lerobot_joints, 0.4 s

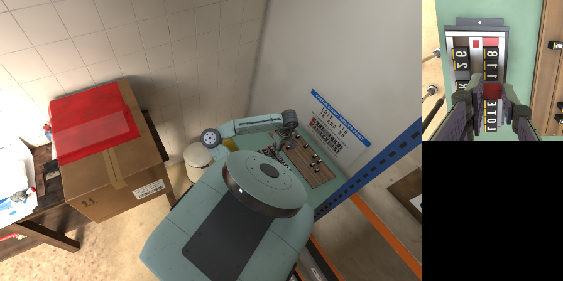R joints -79 106 60 123 -120 -102 -117, 565 71 163, 4 -2 -100, 91 -42 5, 21. Torso joints 597. Base. Camera -184 -56 1209, 45 35 -82, 62 -79 0
{"j1.pos": -79.4, "j2.pos": 106.3, "j3.pos": 60.4, "j4.pos": 123.1, "j5.pos": -119.6, "j6.pos": -101.7, "j7.pos": -116.9, "grip.pos": 18, "t1.pos": 597.5, "forward.pos": 0.0, "left.pos": 0.0, "turn_left.pos": 0.0}

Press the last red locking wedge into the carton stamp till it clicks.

{"j1.pos": -90.8, "j2.pos": 105.0, "j3.pos": 62.7, "j4.pos": 123.6, "j5.pos": -117.3, "j6.pos": -100.4, "j7.pos": -104.7, "grip.pos": 10, "t1.pos": 598.0, "forward.pos": 0.0, "left.pos": 0.0, "turn_left.pos": 0.0}
